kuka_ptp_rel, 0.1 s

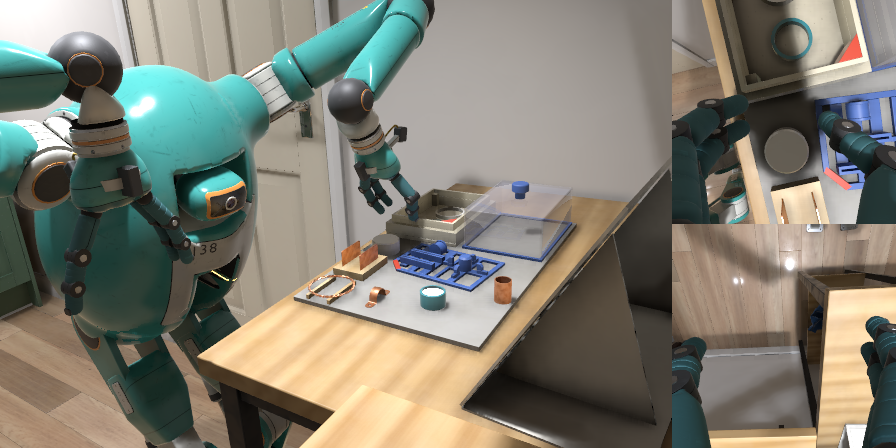R joints -2 114 47 133 -60 89 147, 311 -295 161, 0 0 -100, 0 100 0, 126, tips 0 -75 146, 12 74 147, -12 74 147. L joints 135 64 -107 133 -82 89 74, 373 221 81, 8 43 -90, 96 -28 -5, 57, tips 0 38 146, 12 -37 147, -12 -37 147. Torso joints 415. Base. Camera 878 -652 437, -56 75 -35, 82 57 -8

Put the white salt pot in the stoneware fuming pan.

R: PTP_REL {A1 -0.15, A2 0.11, A3 -0.14, A4 0.02, A5 -0.08, A6 -0.21, A7 -0.03}
L: PTP_REL {A1 0.06, A2 -5.17, A3 -0.73, A4 -1.67, A5 0.91, A6 0.73, A7 4.53}
L: GRIP(57.5)
